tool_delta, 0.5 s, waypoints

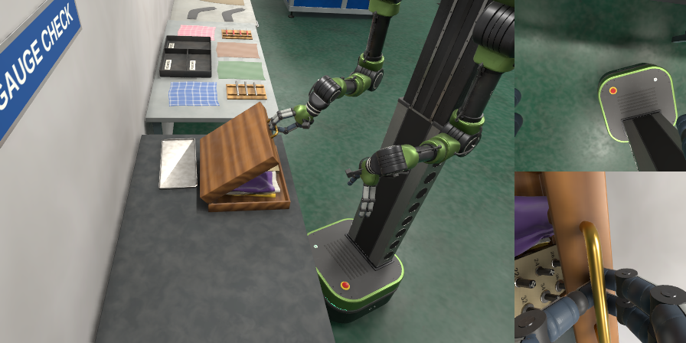R 113 751 1105, -91 39 -11, -39 -92 -4, 0, tips 0 -5 145, 12 2 145, -12 2 145. L 407 854 862, -8 100 -1, -12 0 99, 126, tips 0 75 145, 12 -74 147, -12 -74 146. Base. Camera 1015, 5 66 75, 100 -7 0

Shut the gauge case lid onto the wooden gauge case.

R500413484491501500501t500510494i500495497m500494497 L500500500t500500500i500500500m500500500 B500500500
